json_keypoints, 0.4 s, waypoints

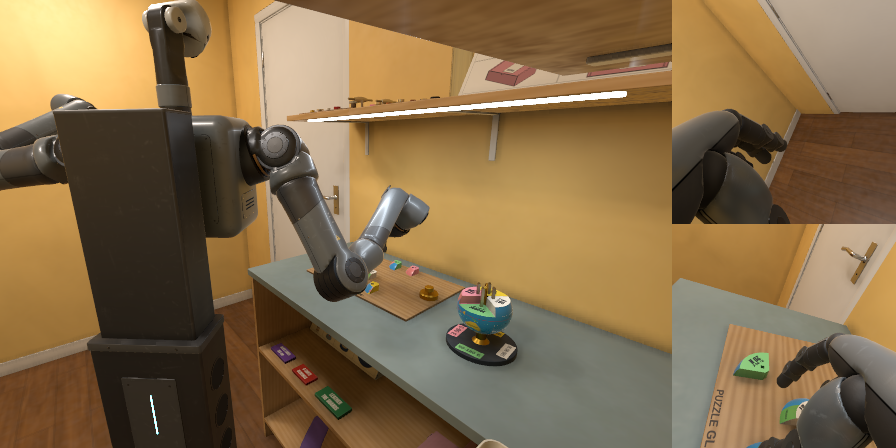R 346 -431 121, -3 29 -96, 93 36 8, 84, tips 17 21 123, 28 90 125, 6 153 101, -17 96 121. L 416 444 397, 0 -1 -100, -100 -1 0, 96, tips 17 13 122, 29 -106 123, 6 -107 125, -18 -107 121. Base. Camera -666 -384 495, 97 7 -25, 6 -100 -1
{"right": {"points": [349.0, -466.4, 235.7, 297.3, -449.7, 116.7, 393.9, -412.5, 125.4], "thumb": [17.3, 21.3, 123.1], "index": [27.5, 90.1, 124.9], "middle": [5.6, 153.2, 101.3], "ring": [-17.0, 95.7, 120.9]}, "left": {"points": [416.4, 444.8, 516.9, 358.0, 443.1, 397.1, 474.0, 443.9, 396.7], "thumb": [16.9, 12.7, 121.9], "index": [29.1, -106.0, 123.5], "middle": [5.6, -106.9, 124.6], "ring": [-18.0, -107.0, 121.0]}, "base": [0.0, 0.0, 0.000]}

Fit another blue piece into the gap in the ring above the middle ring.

{"right": {"points": [457.6, -368.7, 173.4, 403.3, -362.9, 54.5, 491.5, -308.0, 62.6], "thumb": [17.2, 21.2, 123.1], "index": [28.0, 90.0, 124.9], "middle": [5.6, 153.3, 101.2], "ring": [-17.0, 95.4, 120.9]}, "left": {"points": [416.8, 444.9, 516.9, 358.4, 443.1, 397.2, 474.4, 444.0, 396.7]}}
